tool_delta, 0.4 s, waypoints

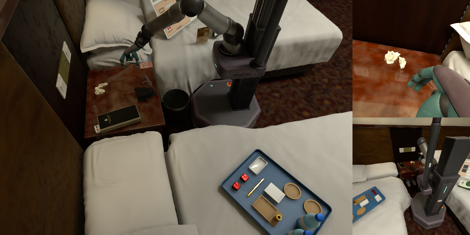R -289 879 1041, -4 92 -40, -100 -1 7, 66, tips 15 6 124, 24 87 126, 6 88 125, -10 40 66, -22 39 60. Base. Camera 1546, -1 80 59, 100 1 0

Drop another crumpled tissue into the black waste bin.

R557667538506457477500t500500500i500500500m500500500r500500500l500500500 B500500500
